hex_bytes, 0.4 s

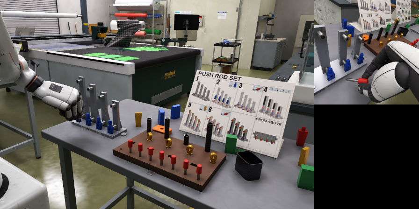R -328 381 908, 8 92 39, 100 -7 -4, 2, tips 22 49 176, 23 81 178, 9 65 89, -15 61 79, -31 59 73. Base. Camera 462, 1 33 94, 100 -2 0

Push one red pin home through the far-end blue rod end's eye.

94447699E640ACCB53FFF800800800800800800800800800800800800800800800800800800
